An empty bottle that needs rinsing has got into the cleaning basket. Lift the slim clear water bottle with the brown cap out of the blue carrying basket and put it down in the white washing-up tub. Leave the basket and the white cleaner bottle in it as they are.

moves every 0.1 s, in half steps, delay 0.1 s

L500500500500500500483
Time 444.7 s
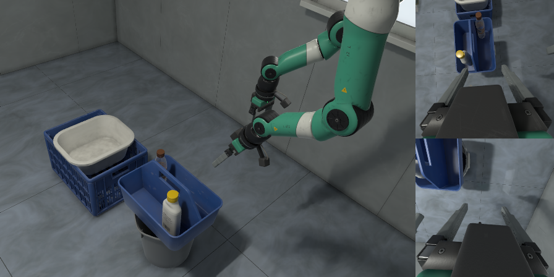C540 R566704508500600500571500570080e608599501 L535703467466588534572500570080e589609412

L494486483504492503500
L485464454508478507500
L477448429511466513500
L474442422510460515500
L472442423510460515500
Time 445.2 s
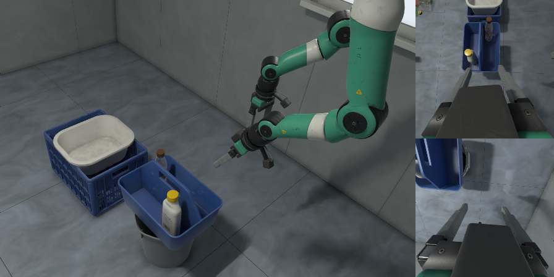C540 R566704508500600500571500570080e608599501 L532696459458585533561500579063e595608409

L472444423507460514500
L473446420507458514500
L474448422505458515500
L474448422505458515500
L474450422503458516500
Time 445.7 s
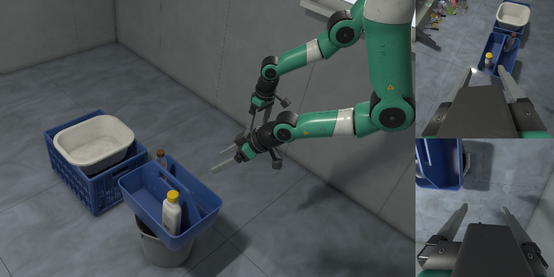C540 R566704508500600500571500570080e608599501 L526683440439577520531500595063e613602413

L475450421501456515500
L476450418501458515500
L475448416501458515500
L475448415499458516500
L476446412499458516500
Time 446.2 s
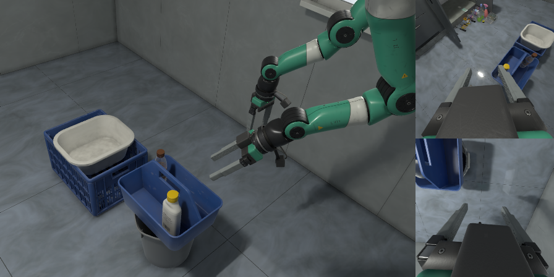C540 R566704508500600500571500570080e608599501 L521672425428570502502500600063e618599422

L476446407497458517500
L476444403496458515500
L476442399494458516500
L476438394494460516500
L476438394494462514500
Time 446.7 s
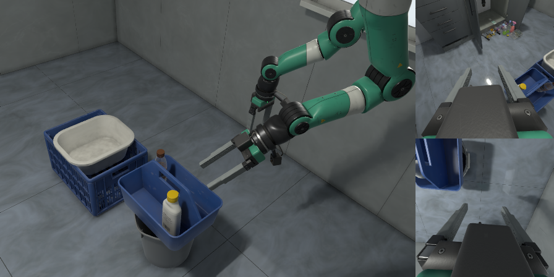C540 R566704508500600500571500570080e608599501 L515660404424560476470500595063e617599435

L479450415496470511500
L489474450
hold
L502498495498498501500
hold
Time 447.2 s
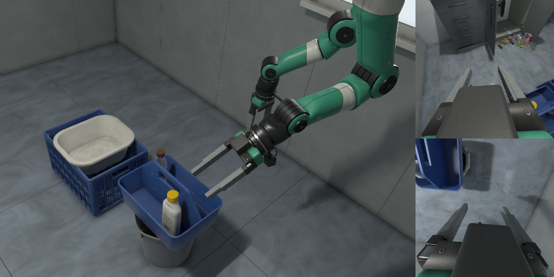C540 R566704508500600500571500570080e609599501 L512652391425555463455500589063e611601441

L500500500
hold
hold
hold
B501499501
B504497503
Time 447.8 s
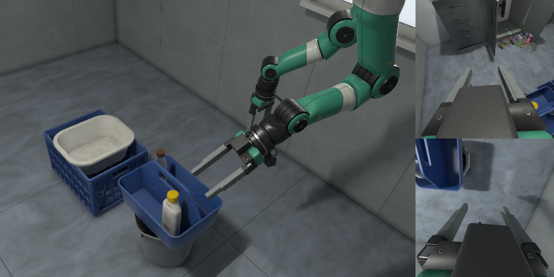C540 R566704508500600500571500570080e608599501 L512652391425555463455500589063e611601441

B509493505
B514490508
B518487511
B522484513
B526480515
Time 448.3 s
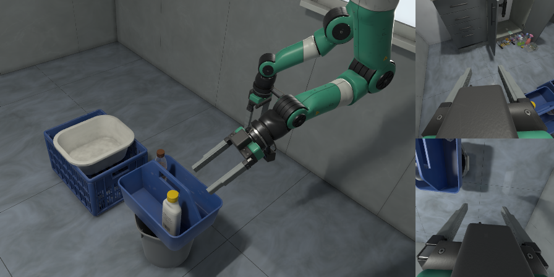C540 R563704515500600500569500572080e606599510 L513652396426555460453500588063e610601450

B531477518
B535475521
B538473523
B541470525
B545468527
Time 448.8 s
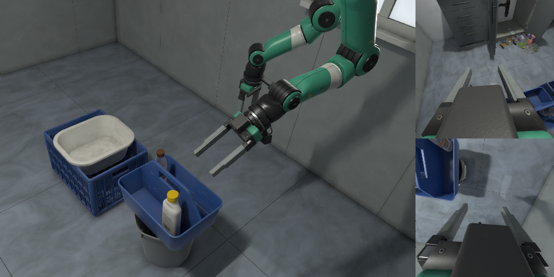C540 R555704533500600500564500577080e598599533 L514652411430555455446500584063e607601474

B548466528
B550464530
B553462531
B555461533
B557460534
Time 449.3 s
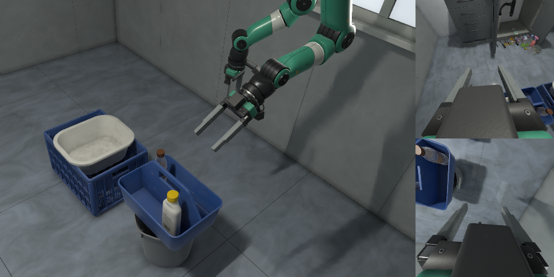C540 R543704556500600500556500583080e586599558 L515652431434555448438500579063e601601499

B558459535
B560458535
B560457535
B561457536
B561457536
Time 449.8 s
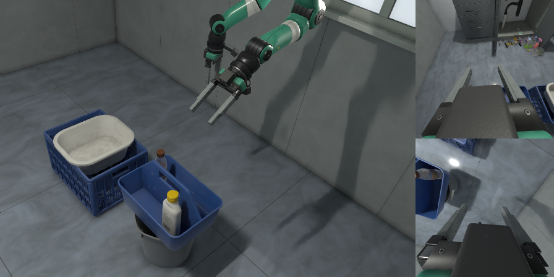C540 R523704585500600500544500590080e566599591 L511652456442555440428500570063e588601536

B561457536
B560457536
B559458535
B558459534
B556460533
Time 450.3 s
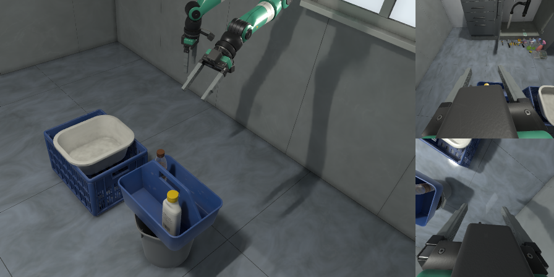C540 R499704611500600500532500595080e541599623 L505652482450555433420500559063e570601571

B554462532
B552463531
B549465530
B546466528
B544469526
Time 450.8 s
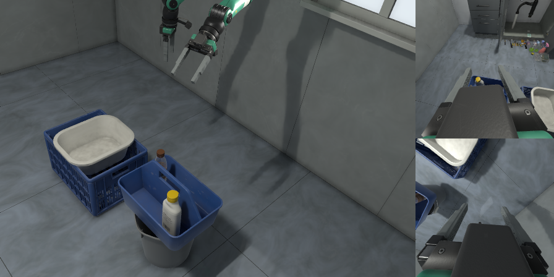C540 R473703633500600500519500598080e510599652 L495652506459555427412500548063e547601605

B541471524
B537473522
B532476519
B528479517
B524482515
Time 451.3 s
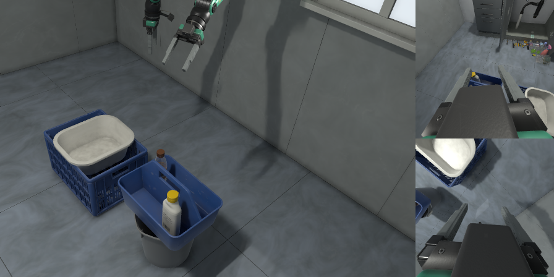C540 R456703644500600500512500599080e494599665 L488652519465555424409500541063e534601620

B521485512
B516488510
B512491507
B507495504
hold
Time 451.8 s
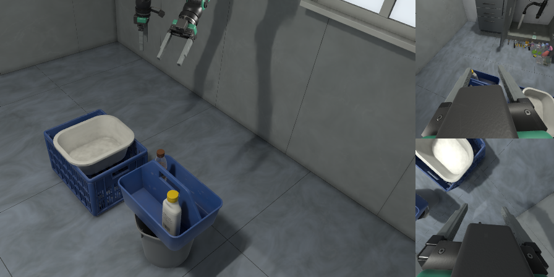C540 R446704650500600500507500600080e483599672 L484652526469555423407500537063e525601629

hold
hold
hold
hold
hold
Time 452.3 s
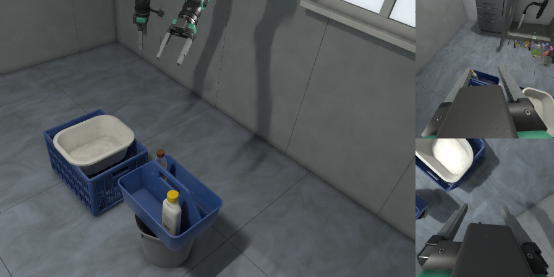C540 R446704650500600500507500600080e483599672 L484652526469555422407500537063e524601629

R500502500 L500502500
R500506500e500506500 L500506500e500506500
R500514500e502516501 L500514500e500514500
R500524500e504528501 L500524500e500524500
R500532500e500534500 L500532500e500534500
R500540500e500542500 L500540500e500542500
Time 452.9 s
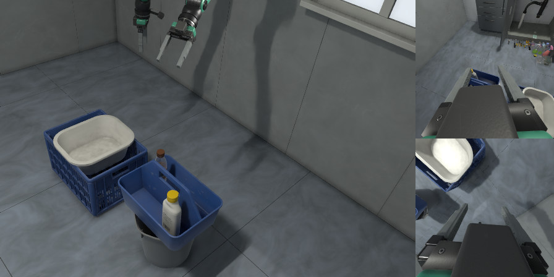C540 R446707650500600500507500600080e483601672 L484655526469555422407500537063e524604629

R500548500e495542496 L500548500e500546500
R500556500e479532488 L500554500e501550498
R498560499e465520477 L500558500e499550498
R498560499e471528484 L500560500e499552498
R500558500e488542492 L500558500e498554499
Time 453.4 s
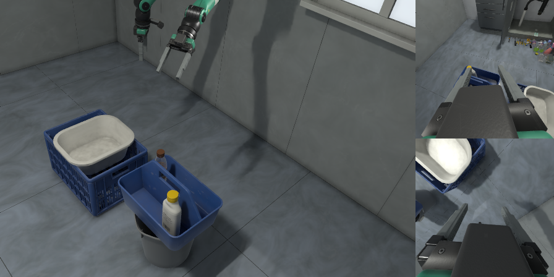C540 R446720650500600500507500600080e478610670 L484668526469555422407500537063e524616629

R500554500e502554501 L500554500e500554500
R500554500e500554500 L500554500e500554500
R498554499e502554501 L500552500e500552500
R500554500e502554501 L500552500e500554500
R498554499e502554501 L500552500e500552500
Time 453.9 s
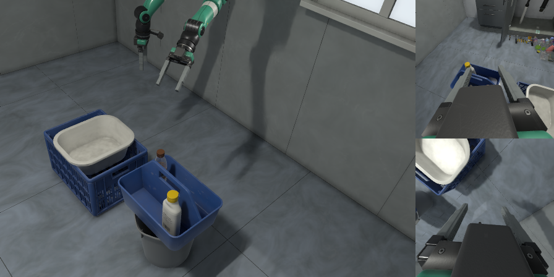C540 R446731650500600500507500600080e478620670 L484679526469555422407500537063e524626629

R500554500e500552500 L500554500e500552500
R500554500e498552499 L500554500e500552500
R500556500e498550499 L500556500e500552500
R501552498e504556501 L500552500e500552500
R499554498e500552500 L500552500e500552500
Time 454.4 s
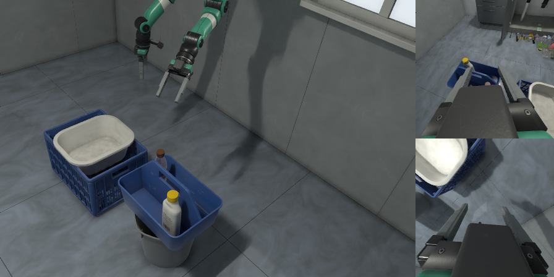C540 R446743650500600500507500600080e478632670 L484692526469555422407500537063e524638629

R498554499e500552500 L500554500e500552500
R498556499e498550499 L500556500e500554500
R500556500e500552500 L500556500e500554500
R500556500e500554500 L500554500e500554500
R500556500e502554501 L500554500e500554500
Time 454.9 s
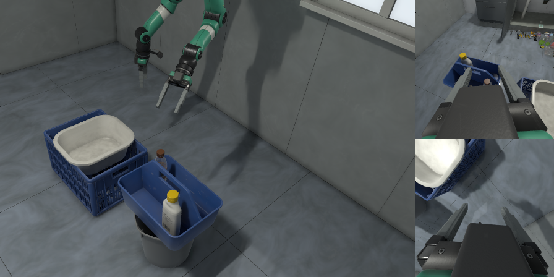C540 R446756650500600500507500600080e478644669 L484704526469555422407500537063e524651629

R500554500e502554501 L500554500e500554500
R500554500e504556501 L500554500e500552500
R500554500e502554501 L500554500e500552500
R500554500e502554501 L500552500e500552500
R498554499e502554501 L500552500e500552500
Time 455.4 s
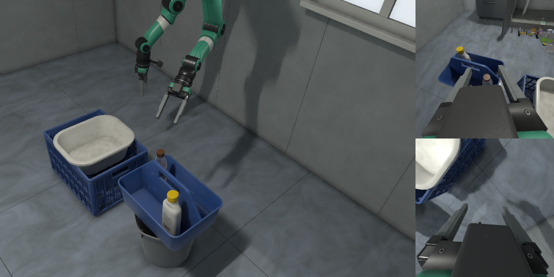C540 R446768650500600500507500600080e478657670 L484716526469555422407500537063e524663629

R498554499e500552500 L500554500e500552500
R500556500e500552500 L500556500e500554500
R500554500e502554501 L500554500e500554500
R500554500e502554501 L500554500e500552500
R500552500e504556501 L500552500e500552500
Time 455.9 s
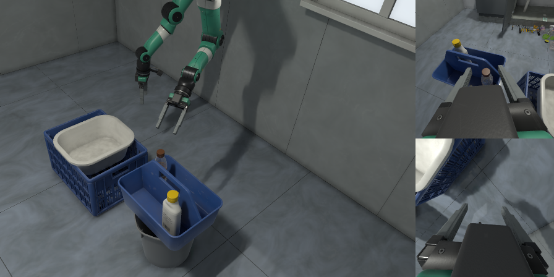C540 R446780650500600500507500600080e478669670 L484729526469555422407500537063e524675629

R500548500e516566509 L500548500e500550500
R500540500e532576519 L500540500e501548502
R500532500e532568519 L500532500e501540502
R500524500e518544511 L500522500e499530502
R500514500e505520504 L500514500
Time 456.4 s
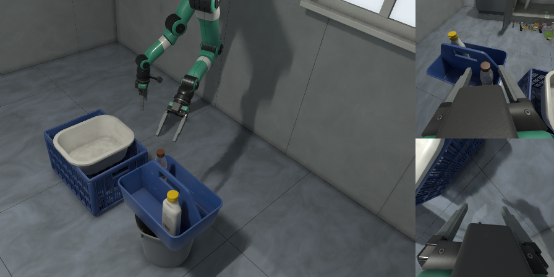C540 R446790650500600500507500600080e483686673 L484738526469555422407500537063e524688629

Re500506500
hold
hold
hold
hold
L491520481500500500490
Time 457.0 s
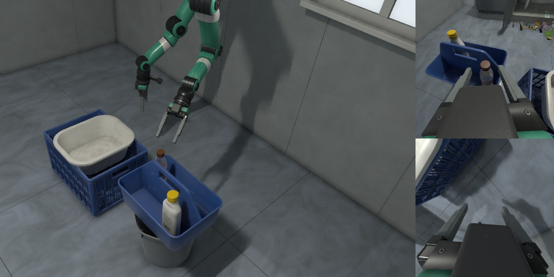C540 R446791650500600500507500600080e483686673 L484739526469555422407500537063e524689629

L484538460
L478550446
L479550444
L481546451
L486538461
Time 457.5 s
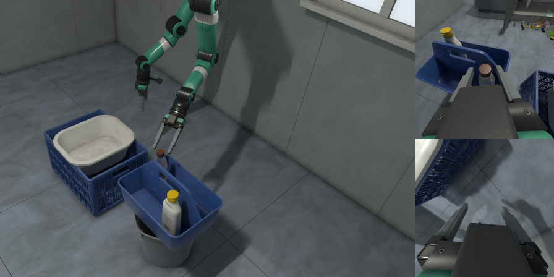C540 R446791650500600500507500600080e483686673 L479749516469555422407500537053e520694618

L490524476
hold
hold
L500500500500500500460
L501500498500500500460
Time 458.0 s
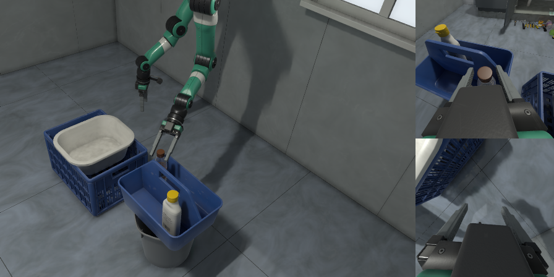C540 R446791650500600500507500600080e483686673 L478752513469555422407500537053e518695614

L501500498500500500460
L500500500500500500464
hold
hold
hold
hold
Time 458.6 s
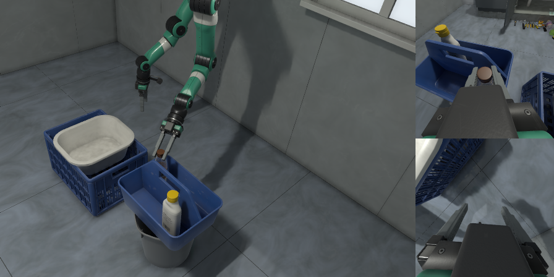C540 R446791650500600500507500600080e483686673 L478752513469555422407500537030e518695614

L500460500
L500418500
L500384500
L500374500
L499372498500500500500
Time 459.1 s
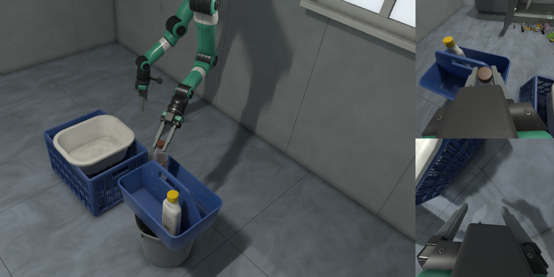C540 R446791650500600500507500600080e483686673 L478734513469555423407500537030e520694617

L501380498
L501418498
hold
hold
hold
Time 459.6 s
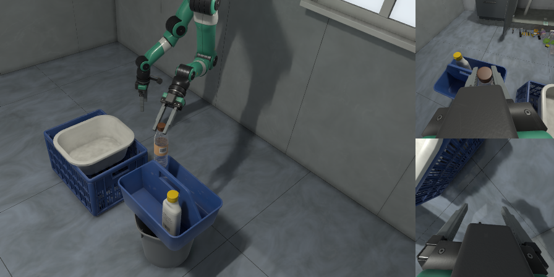C540 R446791650500600500507500600080e483686673 L478718513469555423407500537030e519695616

hold
L473500530500512500500
L445500561500524500500
L422500590500536500500
L412502598500544500500
L407504598499548502500
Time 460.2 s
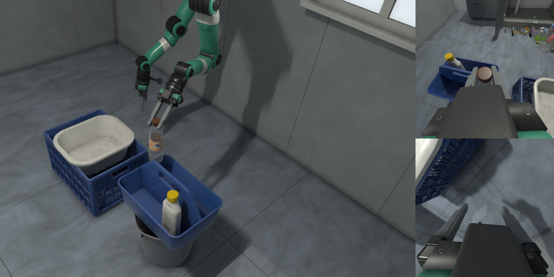C540 R446791650500600500507500600080e483686673 L469718524458555428414501550030e528692620

L406504596499548502500
L409508595502548501500
L409510593502548501500
L407514592502548501500
L405518593500548500500
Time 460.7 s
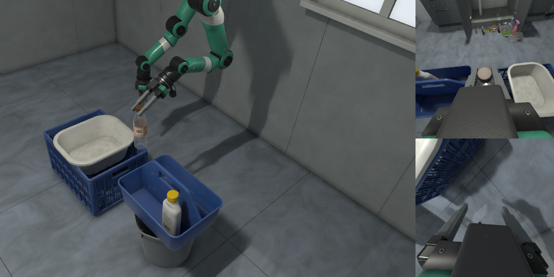C540 R446791650500600500507500600080e483686673 L449720545436555447437500577030e537691613

L402524595500546500500
L402530595500546500500
L401538590502542501500
L404546587502538501500
L408558582502534501500
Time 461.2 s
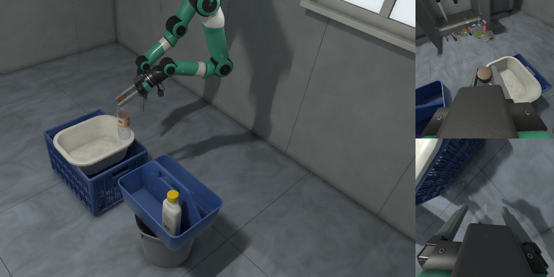C540 R446791650500600500507500600080e483686673 L429725563423555469463501593030e534694603

L416568576500530500500
L424578568500526500500
L431588559500522500500
L442598550502518501500
L451606540502514501500
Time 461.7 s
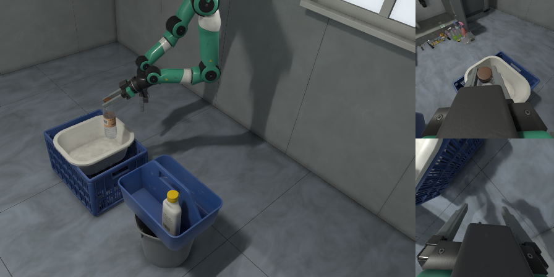C540 R446791650500600500507500600080e483686673 L411741579417555487484501599030e522698596

L462610531501510498500
L473612521501508498500
L481608515
L490598507
L495580505
